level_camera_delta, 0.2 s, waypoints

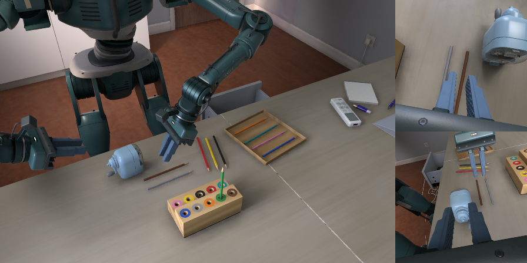R -300 589 630, 76 42 50, 54 1 -84, 22. L -92 678 691, -43 87 -24, -48 0 88, 16. Base. Camera 762, 0 65 76, 100 0 0

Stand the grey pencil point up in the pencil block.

R500501500500500500500 L498528482500500500500 B499500500
